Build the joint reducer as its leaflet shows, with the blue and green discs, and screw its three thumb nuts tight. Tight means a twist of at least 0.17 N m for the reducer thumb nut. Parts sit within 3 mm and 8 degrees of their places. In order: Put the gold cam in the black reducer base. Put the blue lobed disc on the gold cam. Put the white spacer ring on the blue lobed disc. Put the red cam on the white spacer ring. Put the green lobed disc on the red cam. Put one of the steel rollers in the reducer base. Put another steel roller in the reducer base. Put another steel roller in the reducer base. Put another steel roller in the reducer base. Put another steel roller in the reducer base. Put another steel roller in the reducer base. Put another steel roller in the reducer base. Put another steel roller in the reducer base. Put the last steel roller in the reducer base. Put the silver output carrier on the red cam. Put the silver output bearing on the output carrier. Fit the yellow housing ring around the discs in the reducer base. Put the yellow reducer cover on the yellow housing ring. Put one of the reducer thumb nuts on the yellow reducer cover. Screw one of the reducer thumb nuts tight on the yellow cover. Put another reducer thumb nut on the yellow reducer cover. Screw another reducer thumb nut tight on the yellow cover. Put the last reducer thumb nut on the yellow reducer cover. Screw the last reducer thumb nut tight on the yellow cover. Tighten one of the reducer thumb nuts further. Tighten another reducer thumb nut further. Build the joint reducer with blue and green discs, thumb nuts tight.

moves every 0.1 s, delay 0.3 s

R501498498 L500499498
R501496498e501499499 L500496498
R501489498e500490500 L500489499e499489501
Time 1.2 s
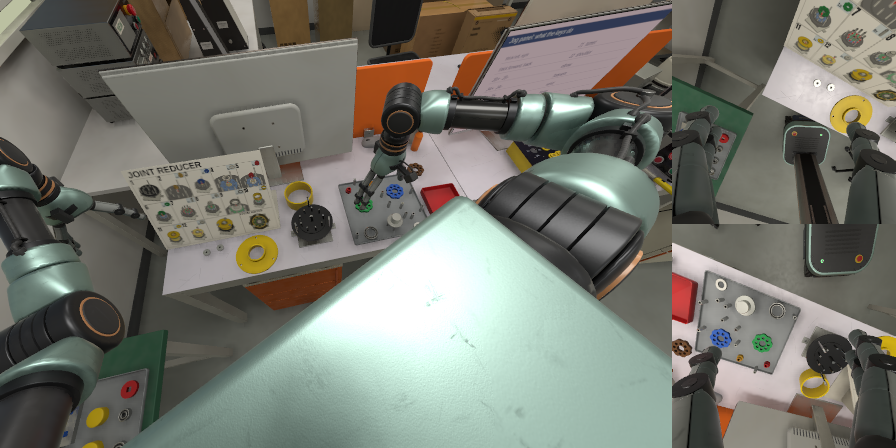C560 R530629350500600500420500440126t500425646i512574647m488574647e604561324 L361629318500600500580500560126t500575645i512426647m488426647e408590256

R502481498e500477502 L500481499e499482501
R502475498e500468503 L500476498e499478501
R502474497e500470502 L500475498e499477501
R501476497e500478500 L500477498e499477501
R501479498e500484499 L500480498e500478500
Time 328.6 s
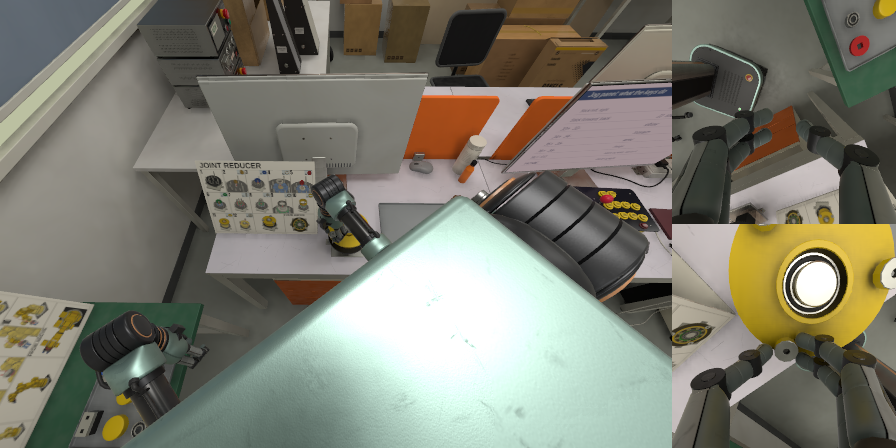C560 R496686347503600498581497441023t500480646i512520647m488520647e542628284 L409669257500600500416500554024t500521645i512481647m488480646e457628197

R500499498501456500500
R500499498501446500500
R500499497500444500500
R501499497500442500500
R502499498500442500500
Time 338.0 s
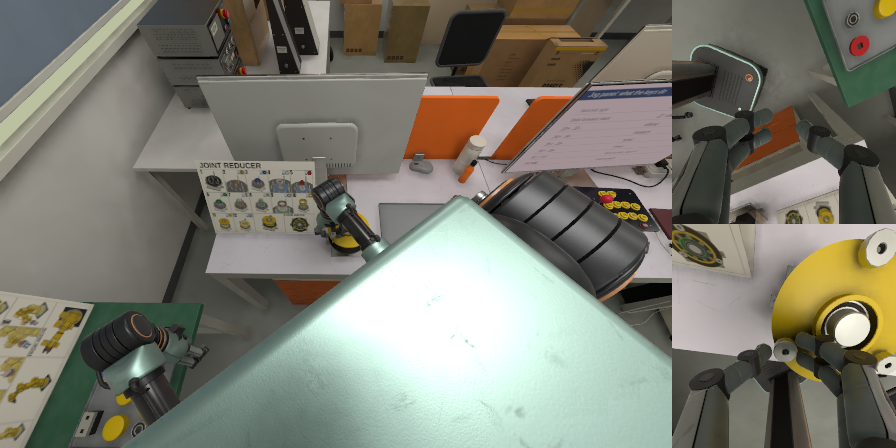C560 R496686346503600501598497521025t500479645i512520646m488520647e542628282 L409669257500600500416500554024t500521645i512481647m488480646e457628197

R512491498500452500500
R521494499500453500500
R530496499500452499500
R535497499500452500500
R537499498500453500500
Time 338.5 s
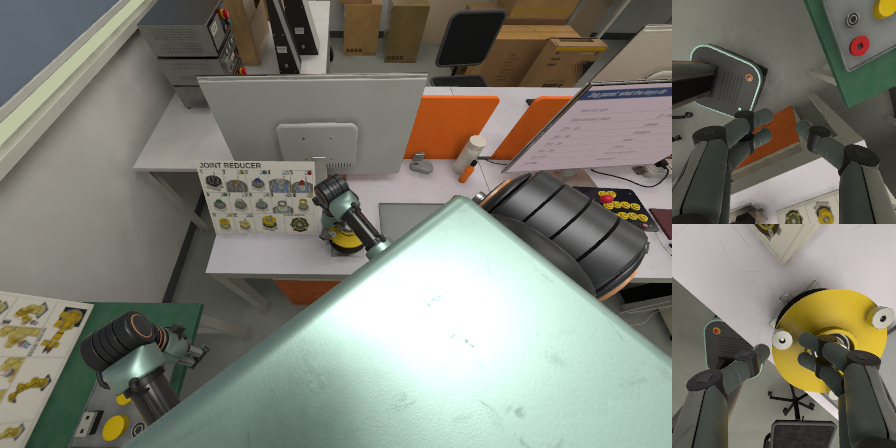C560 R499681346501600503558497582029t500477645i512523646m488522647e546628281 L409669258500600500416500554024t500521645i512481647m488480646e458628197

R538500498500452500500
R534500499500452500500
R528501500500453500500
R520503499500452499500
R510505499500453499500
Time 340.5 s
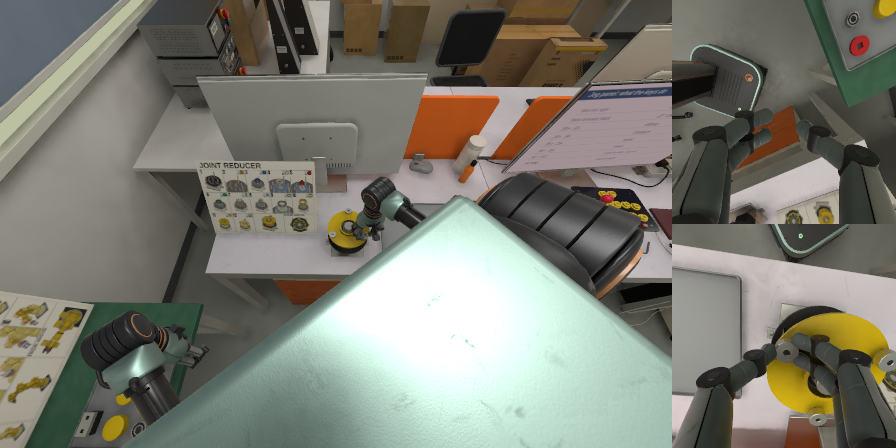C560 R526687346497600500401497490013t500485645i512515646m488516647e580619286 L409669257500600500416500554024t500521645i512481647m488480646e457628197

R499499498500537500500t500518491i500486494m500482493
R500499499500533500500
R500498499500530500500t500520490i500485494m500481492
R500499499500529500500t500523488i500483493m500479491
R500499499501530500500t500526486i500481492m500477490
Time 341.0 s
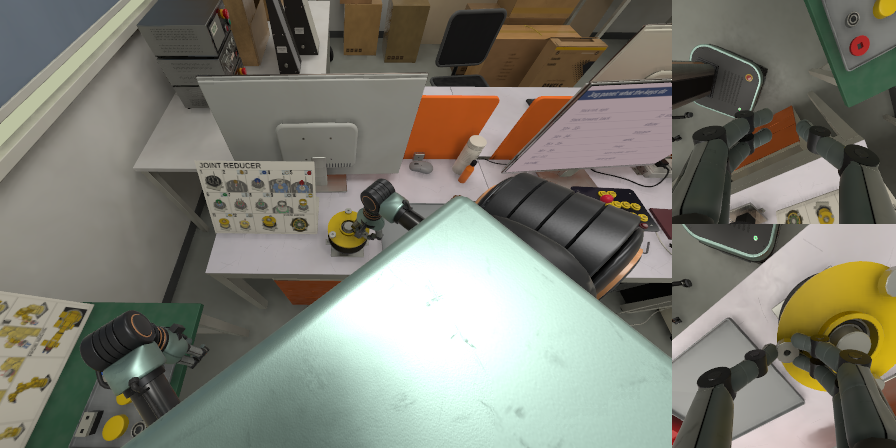C560 R525687346498600502420497559013t500486645i512515646m488516646e579620285 L409669258500600500416500554024t500521645i512481647m488480646e457628197

R500498499501529500500t500527485i500480491m500476489
R500499499500529500500
R500499499500530501500
R500498499500530501500
R500499499500529500500
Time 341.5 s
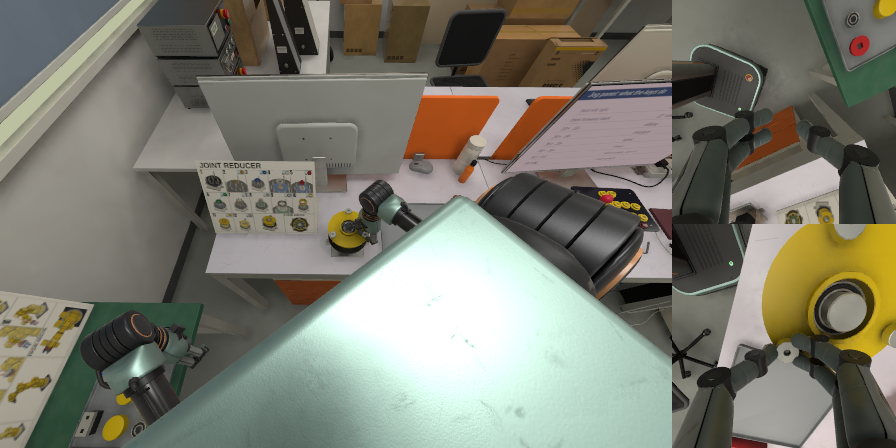C560 R525687345499600504463496593012t500486645i512515646m488515646e578620284 L409669258500600500416500554024t500521645i512481647m488480646e457628197

R500499499500521500500
R501498499500511500500
hold
hold
R501499499500505500500
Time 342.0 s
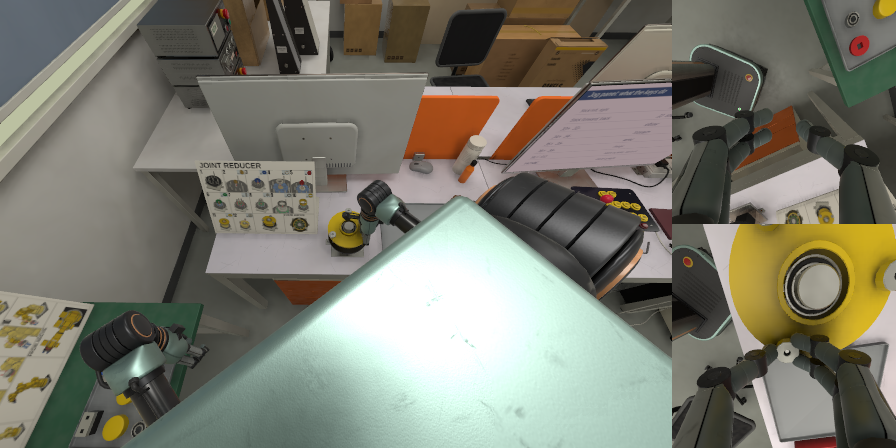C560 R525687345500600503512497599012t500486645i512515646m488515646e577621284 L409669258500600500416500554024t500521645i512481647m488480646e457628197

R501499499500511500500
R501498499500514500500
R501499499500514500500
R501499499500514500500
R501499499500514500500
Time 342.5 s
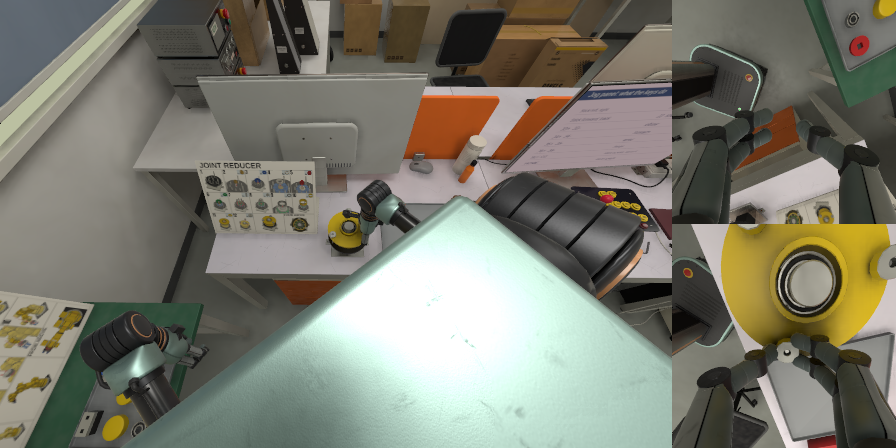C560 R525687345501600503523497597012t500486645i512515646m488515646e577621284 L409669258500600500416500554024t500521645i512481647m488480646e457628197

R501499499500514500500
R501499499500514500500
R501499499500514500500
R501499499500514500500
R501499499500511500500
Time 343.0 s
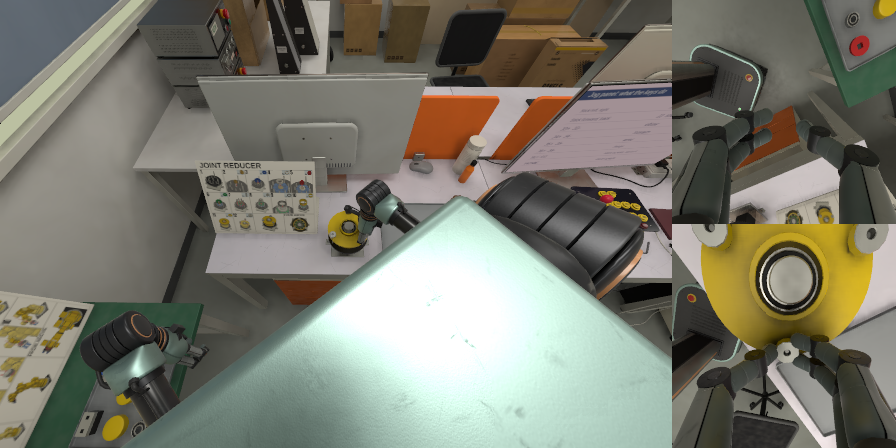C560 R525687345501600503548497588012t500486645i512515646m488515646e576621284 L409669258500600500416500554024t500521645i512481647m488480646e457628197

R501499499500507500500
R501499499500506499500
R501499499500506499500
R502499499500506500500
R502499499500505500500
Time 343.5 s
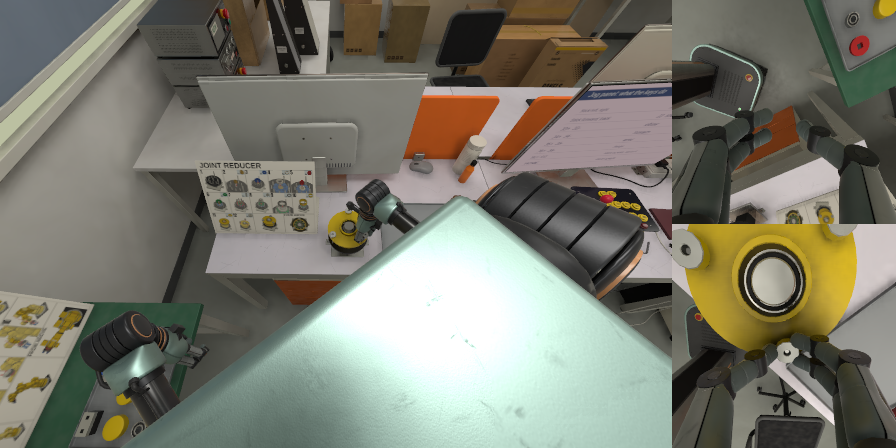C560 R524687346502600503563497578012t500486645i512515646m488515646e576622284 L409669258500600500416500554024t500521645i512481647m488480646e457628197

R501499499500499500500
hold
hold
hold
hold
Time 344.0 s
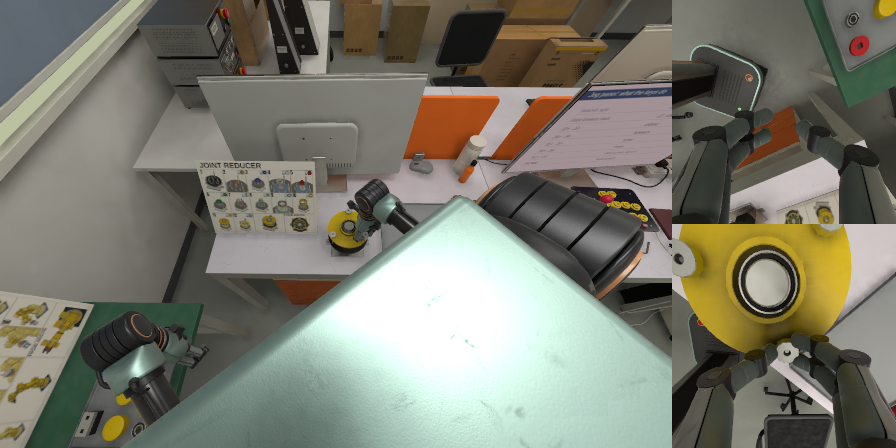C560 R525687346502600502567497574012t500486645i512515646m488515646e575622284 L409669257500600500416500554024t500521645i512481647m488480646e457628197

Rt500519491i500486494m500483493
Rt500506498i500496499m500495499
Rt500499500i500501500m500501500
Rt500498500i500502500m500502500
R500499499t500497500i500503500m500503500
Rt500497500i500503500m500503500
Ri500503500m500503500
hold
Ri500501500
Ri500499500
hold
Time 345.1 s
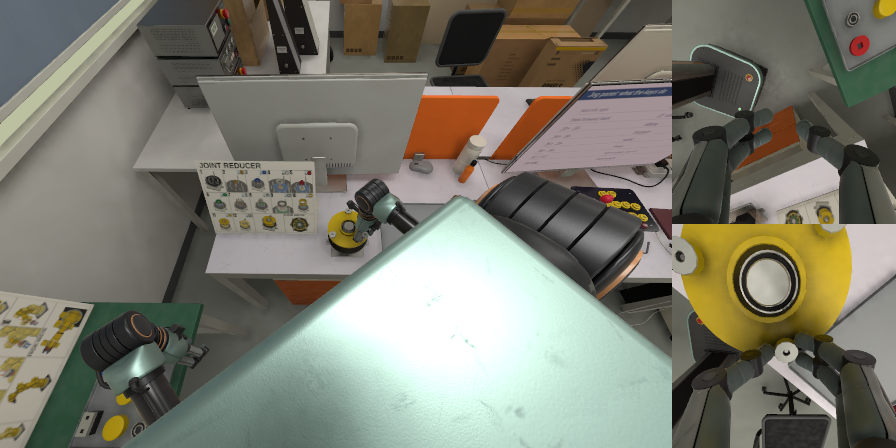C560 R524687346502600502566497575022t500481645i512520646m488520647e575622284 L409669258500600500416500554024t500521645i512481647m488480646e457628197

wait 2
Rt500499500
R500497499500496500500t500497500i500502500m500502500
R501492498500484500500t500496500i500503500
R501488499500471500500
R500488500500465500500
R499489504500465500500
R494492512500465500500
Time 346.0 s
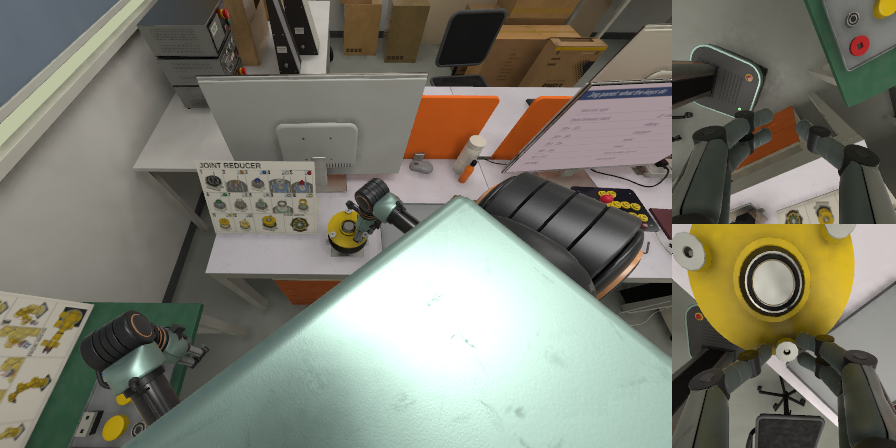C560 R524685346502600502558497581026t500478645i512520646m488522647e576621284 L409669258500600500416500554024t500521645i512481647m488480646e457628197

R489495520500464500500
R486496526500464500500
R484497530500464500500
R483498531500464500500
R485499529500465500500
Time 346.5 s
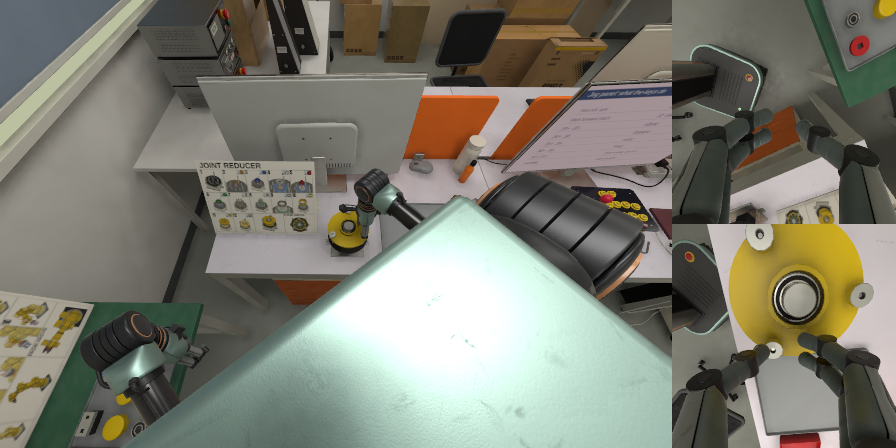C560 R522681351500600503496497600029t500477645i512522646m488523647e574621290 L409669258500600500416500554024t500521645i512481647m488480646e457628197

R487500525501464500500
R490502520501464500500
R494504512501464500500
R498506505500464500500
R500507501500465500500
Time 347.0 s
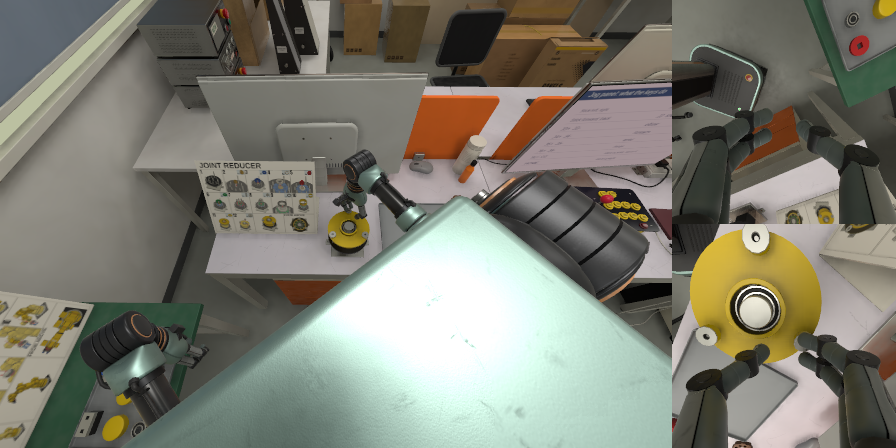C560 R514681367498600502434497575029t500477645i512522646m488523647e561622301 L409669257500600500416500554024t500521645i512481647m488480646e457628196

R500508501501465500500t500505500i500496500m500494499
R500508500501465500500
R500506500500467500500m500495500
R500503499500480500500t500504500i500501500m500496500
Rt500504500m500501500
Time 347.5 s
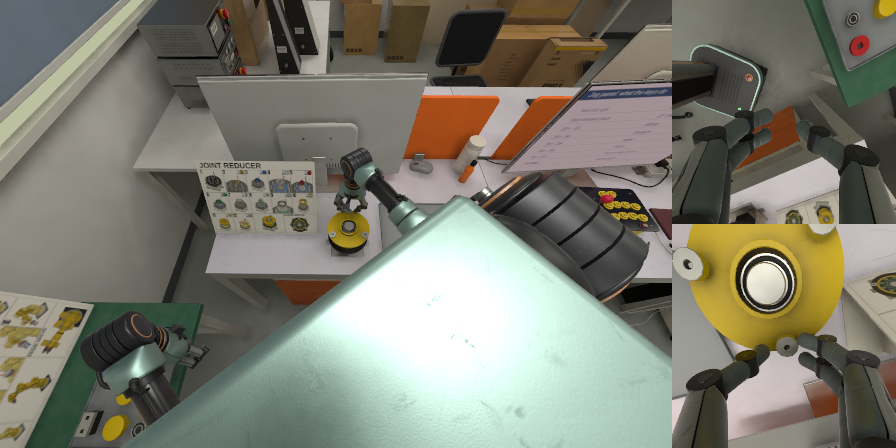C560 R512684371497600501402497518027t500477645i512521646m488522647e557621304 L409669257500600500416500554024t500521645i512481647m488480646e457628196

Rt500504500
Rt500501500i500499500m500499500
Rt500508496i500492498m500490497
Rt500512495i500489497m500487496
R501499498
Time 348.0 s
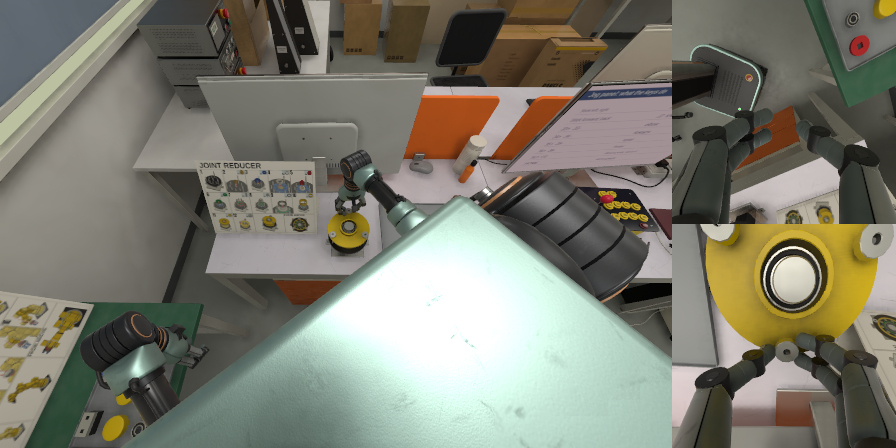C560 R512686371497600500401497487019t500484646i512520646m488518646e556622304 L409669257500600500416500554024t500521645i512481647m488480646e457628196

Rt500514494i500491497m500487495
Rt500516492i500489496m500485494
Rt500519491i500487495m500482493
Rt500521489i500484494m500480492
Rt500524487i500481492m500477490
R501498498500510499500t500524486
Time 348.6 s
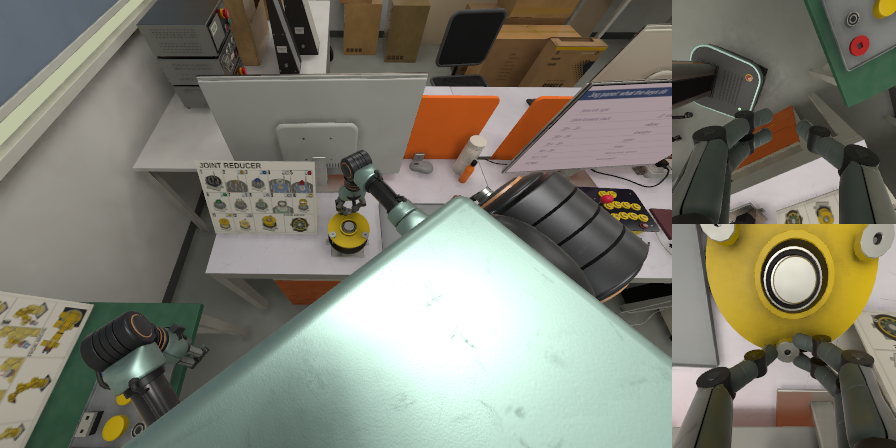C560 R512687371497600500401497488013t500486644i512517646m488516646e556621304 L409669257500600500416500554024t500521645i512481647m488480646e457628196

R501498497500526499500
R500498497500537500500t500524487
R500498497500540500500
R500498497500541500500
R500498497500541500500t500521489i500484493m500479491
R500498497501538500500t500524487i500482492m500477490
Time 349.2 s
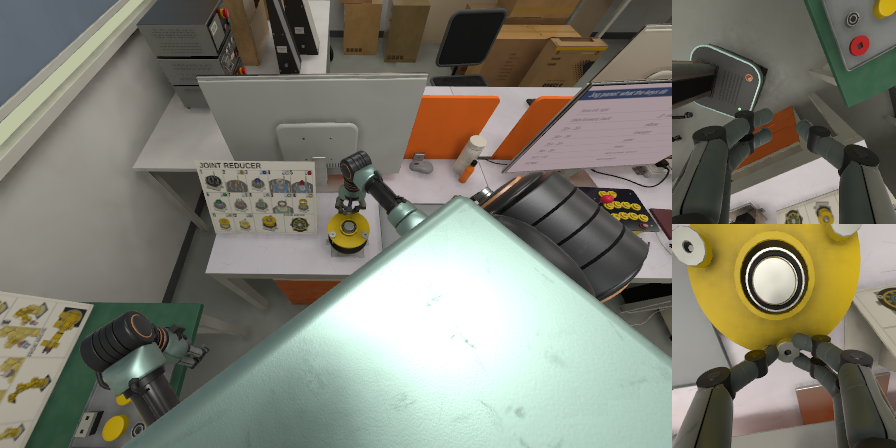C560 R512687370498600501402497520012t500487644i512516645m488516646e557622303 L409669257500600500416500554024t500521645i512481647m488480646e458628196

R500498497501533500500
R500498497500530500500
R500498498500530500500
R499498498500529500500
R499498498500530500500
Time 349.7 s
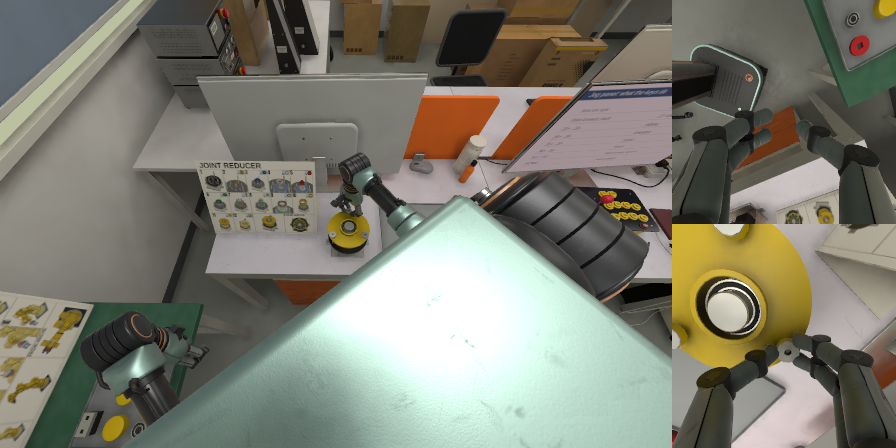C560 R512687370498600503443497582012t500487644i512516645m488516646e556622301 L409669257500600500416500554024t500521645i512481647m488480646e458628196

R500498498500530500500
R500498498500529500500
R500498498500529500500
R500498498500529500500
R500498499500522500500
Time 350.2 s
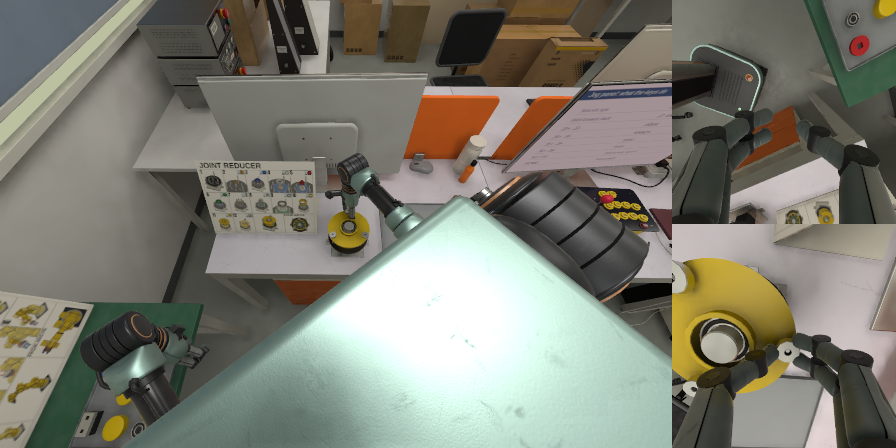C560 R511687370500600503495497600012t500487644i512516645m488516646e555623301 L409669257500600500416500554024t500521645i512481647m488480646e458628196

R500498498500510500500
hold
hold
R501498498500506500500
R500498498500512500500
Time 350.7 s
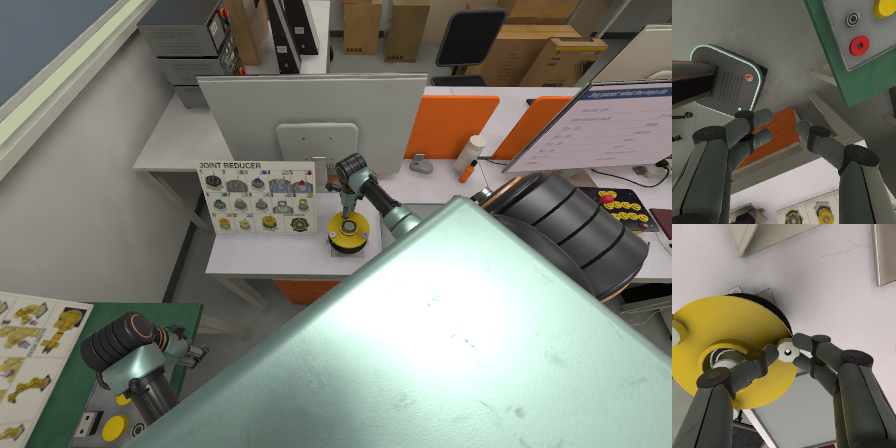C560 R511687370501600503530497595012t500487644i512516645m488516646e554623301 L409669257500600500416500554024t500521645i512481647m488480646e458628196

R500498499500514500500
R500498499500514500500
R500498499500514500500
R500498499500514500500
R500498499500514500500
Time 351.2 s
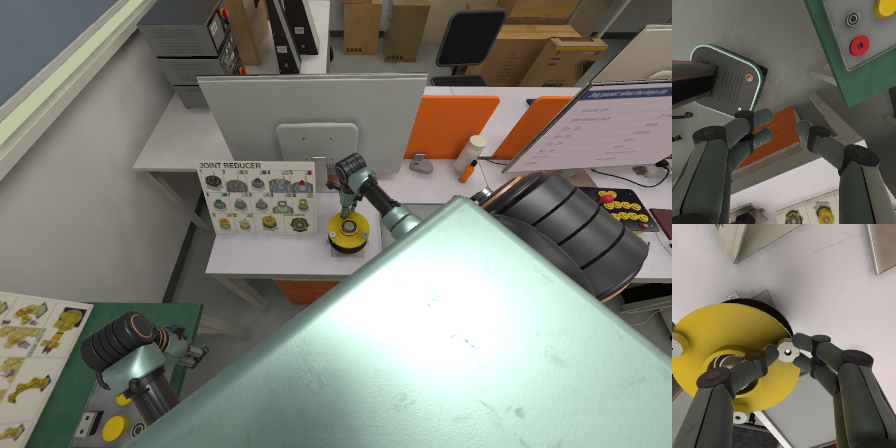C560 R511687370502600503543496590012t500487644i512516645m488516646e554623301 L409669257500600500416500554024t500521645i512481647m488480646e458628196

R501498498500514500500
R501498498500509500500
hold
hold
Rt500518491i500486494m500482492
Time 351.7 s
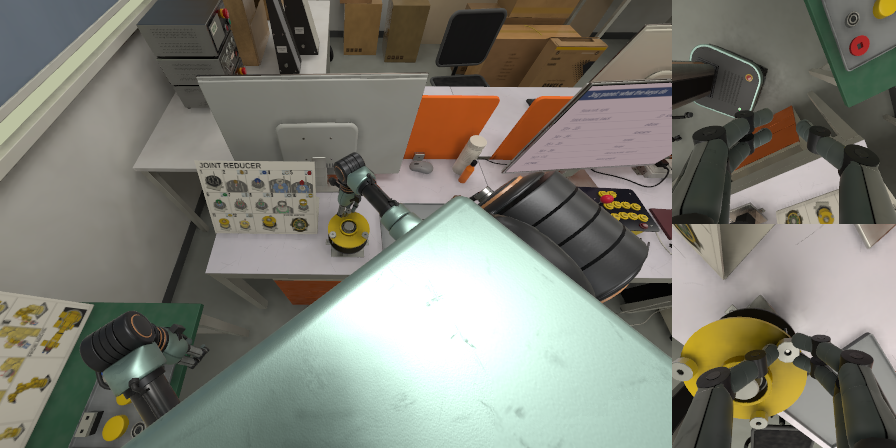C560 R510687370503600502564496577012t500487644i512516645m488516646e553623302 L409669257500600500416500554024t500521645i512481647m488480646e458628196

R501498498t500506498i500495499m500494498
Rt500499500i500501500m500501500
Rt500498500i500502500m500502500
Rt500497500i500503500m500503500
hold
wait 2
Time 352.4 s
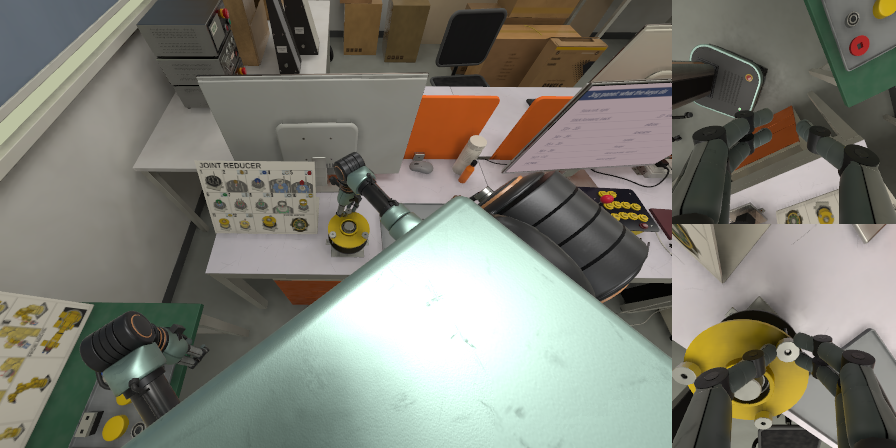C560 R510686370503600502566497575018t500484645i512518646m488519647e553623302 L409669257500600500416500554024t500521645i512481647m488480646e458628196

Ri500500499
hold
R500498499
hold
R500497499t500499500i500500499m500501500
R500493499500498501500
R500488499500496500500
R499487497500495500500t500498500i500500501m500501500
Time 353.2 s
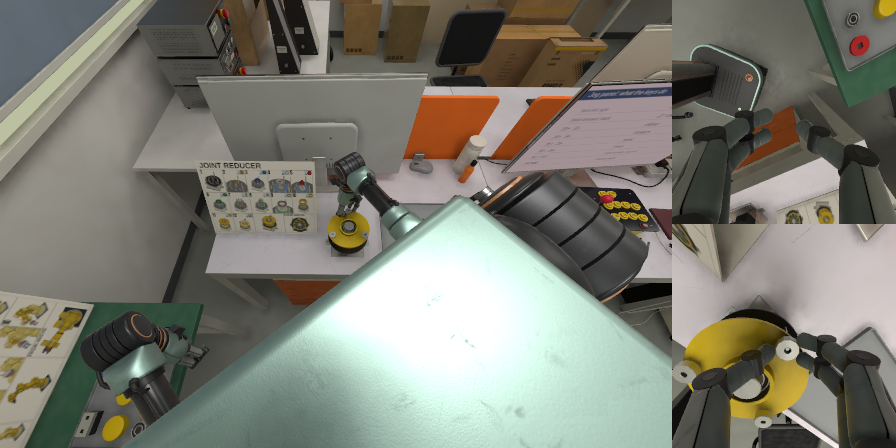C560 R511686370503600502566497575021t500482645i512521645m488520647e553623302 L409669257500600500416500554024t500521645i512481647m488480646e457628196

R497488494500494500500t500497500m500501500
R494492487500494500500t500496501i500501502m500501500
R489495479500495500500m500501500
R485497472500495500500
R482497469500495500500t500499500
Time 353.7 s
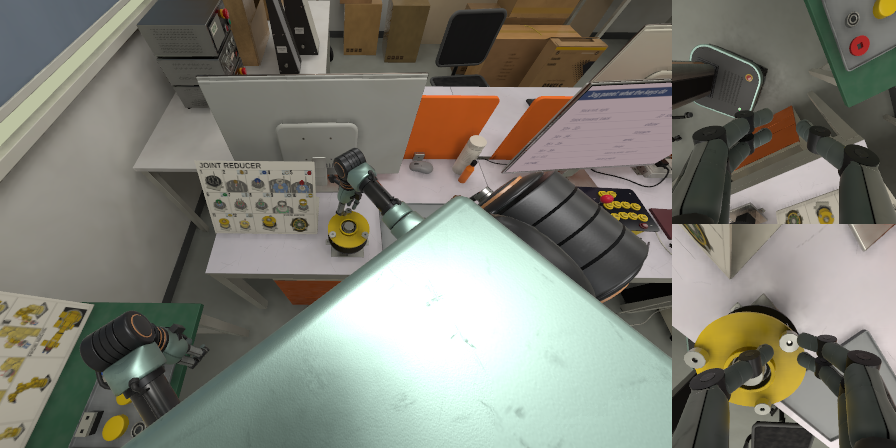C560 R510681369502600502560497580024t500480645i512521645m488521647e554623302 L409669257500600500416500554024t500521645i512481647m488480646e457628196

R482498468500495500500t500499500
R482500469500495500500
R485501473500495500500
R489502479500495500500
R493504487500495500500
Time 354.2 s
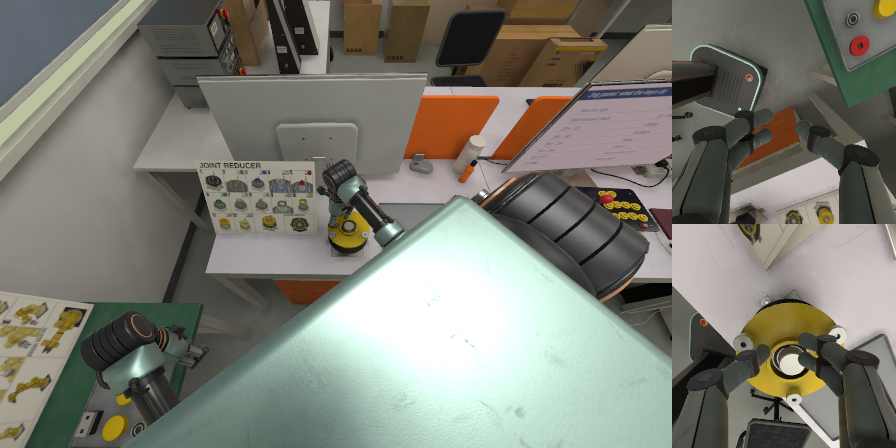C560 R502680355502600503552497585028t500477645i512522647m488522647e549627290 L409669257500600500416500554024t500521645i512481647m488480646e457628197

R497507494500494500500
R500509498500494500500
R501509499500495500500t500504500i500496500m500496500
R501508500500495500500t500505500i500495500m500495500
R501507499500495500500t500505500i500495500m500495500
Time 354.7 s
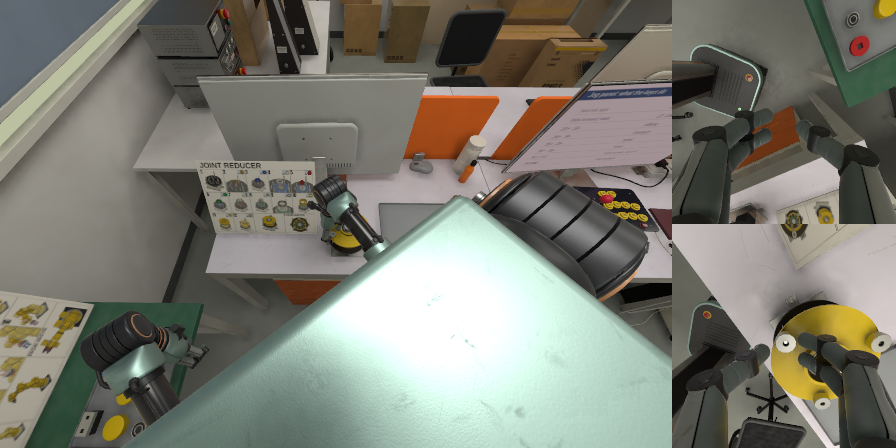C560 R496682346502600503544497590029t500477645i512522647m488522647e544628281 L409669258500600500416500554024t500521645i512481647m488480646e457628197

Rt500505500i500495500m500495500
Rt500505500i500499500m500495500
Rt500505500m500495500
Rt500505498i500494498m500495498
R500500499500501500500t500515493i500485495m500488495
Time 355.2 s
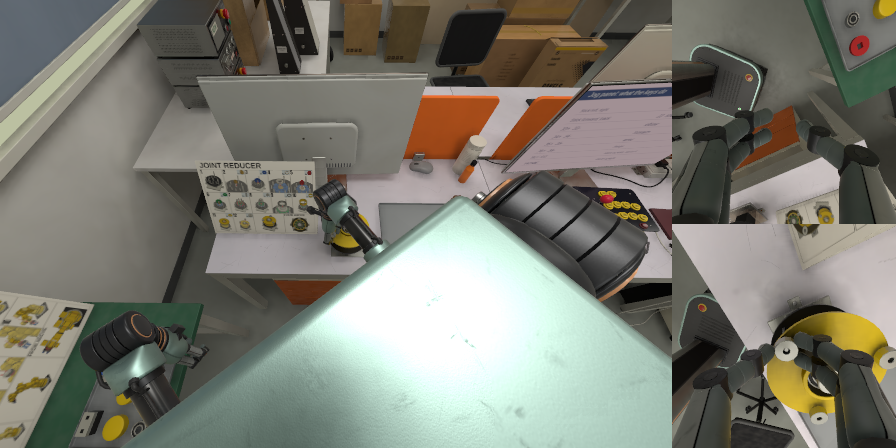C560 R496686346501600503536497593018t500482645i512518647m488517647e544628280 L409669258500600500416500554024t500521645i512481647m488480646e457628197

R500500500500507500500t500520490i500481493m500484493
R500499500500514500500
R500499499500517500500t500520490m500484493
R500499499500517500500t500522488i500481492m500482492
R500499499500518500500t500525487i500479491m500479491
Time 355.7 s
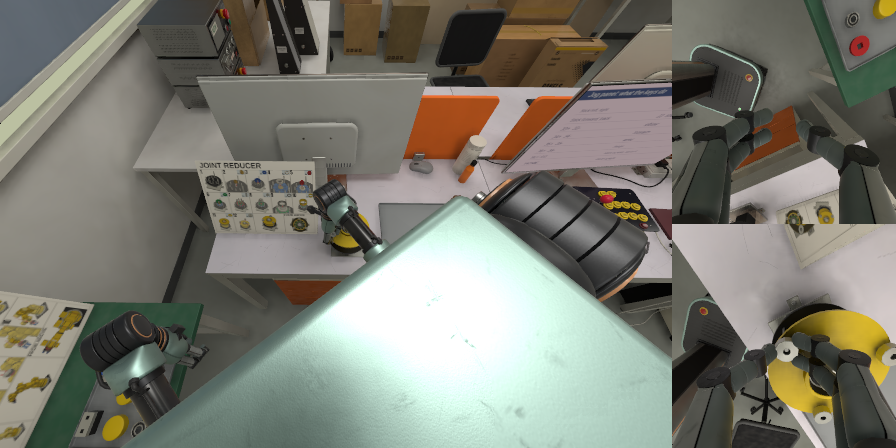C560 R496687346502600503543497590013t500485645i512516647m488515646e543628281 L409669257500600500416500554024t500521645i512481647m488480646e457628197

R501499499500517500500t500527485i500477490m500477489
R501499499500513500500i500478490m500476489
R501499499500499500500
Ri500480491m500474488
hold
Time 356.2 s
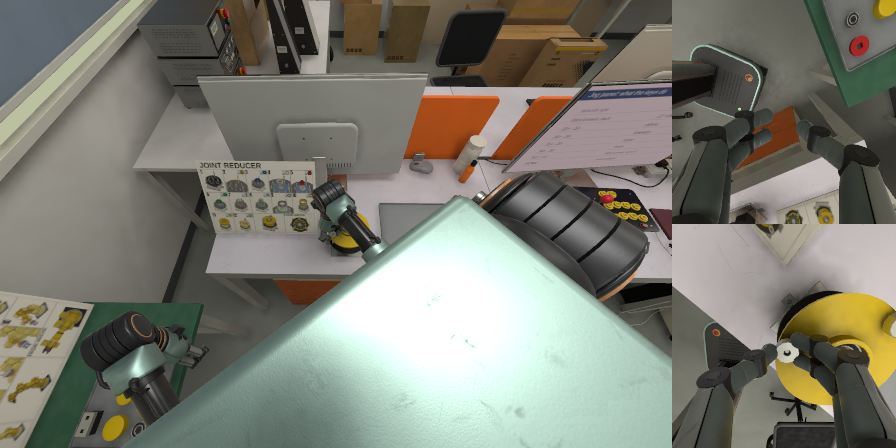C560 R496687346502600502567497574013t500485645i512514646m488516647e543628281 L409669257500600500416500554024t500521645i512481647m488480646e458628196

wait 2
Rt500524488i500482493m500478491
Rt500510496i500492497m500490497
Rt500499500i500501500m500501500
Rt500498500i500502500m500502500
Rt500498500i500503500m500503500
Rt500497500i500504500m500503500
Rt500497500m500503500
Ri500503500
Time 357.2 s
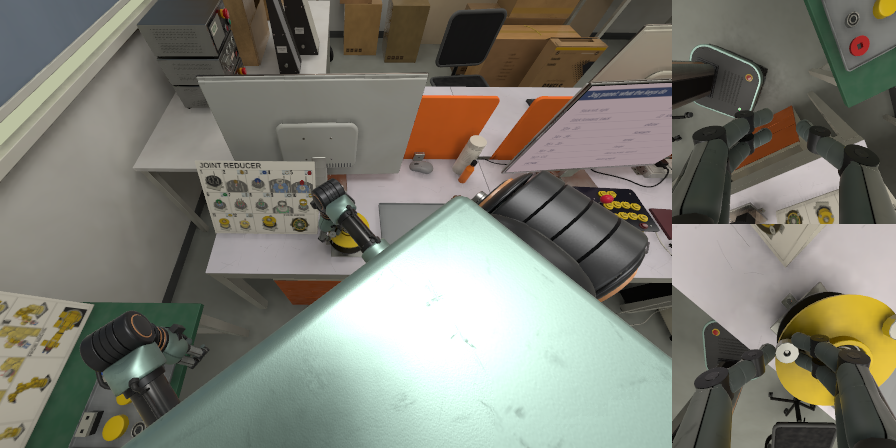C560 R496686346502600502565497576018t500483645i512516647m488519647e543628281 L409669257500600500416500554024t500521645i512481647m488480646e458628196

Ri500501499
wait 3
R500498499
Rm500501499
R501498499m500500499
R501494499t500499500
